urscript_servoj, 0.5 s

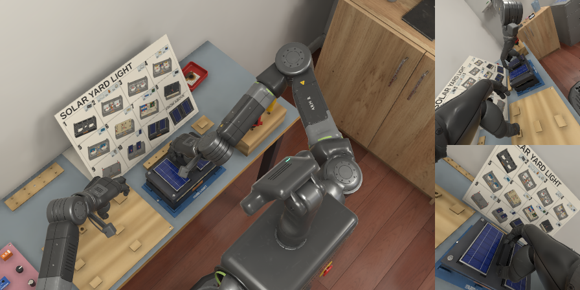R joints 102 34 -116 127 46 -75 105, 417 -96 917, 0 0 -100, 100 -2 0, 47, tips 15 13 124, 24 74 125, 6 75 125, -10 43 56, -22 42 51. L joints 85 59 -84 108 113 -53 -38, 433 150 986, 3 -14 -99, -20 97 -14, 64, tips 15 -8 124, 24 -86 125, 6 -86 125, -10 -40 66, -22 -39 60. Torso joints 301. Base. Camera -116 462 2347, 30 -41 -86, -73 -68 6
servoj([1.7867, 0.5970, -2.0199, 2.2139, 0.8066, -1.3090, 1.8356]) # right
rq_move(131) # right
set_thumb([0.015, 0.013, 0.124]) # right
set_index([0.024, 0.074, 0.125]) # right
set_middle([0.006, 0.075, 0.125]) # right
set_ring([-0.010, 0.043, 0.056]) # right
set_little([-0.022, 0.042, 0.051]) # right
servoj([1.4913, 1.0321, -1.4739, 1.8838, 1.9672, -0.9222, -0.6701]) # left
rq_move(86) # left
set_thumb([0.015, -0.008, 0.124]) # left
set_index([0.024, -0.086, 0.125]) # left
set_middle([0.006, -0.086, 0.125]) # left
set_ring([-0.010, -0.040, 0.066]) # left
set_little([-0.022, -0.039, 0.060]) # left
set_torso([0.301])
set_base([0.000, 0.000, 0.0000])

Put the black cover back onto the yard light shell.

servoj([1.7742, 0.5964, -2.0248, 2.2109, 0.7911, -1.3075, 1.8397]) # right
rq_move(170) # right
set_thumb([0.016, 0.032, 0.121]) # right
set_index([0.023, 0.063, 0.124]) # right
set_middle([0.006, 0.066, 0.123]) # right
set_little([-0.021, 0.041, 0.051]) # right
set_middle([0.006, -0.087, 0.125]) # left
set_little([-0.021, -0.039, 0.060]) # left
set_base([0.000, 0.000, 0.0002])
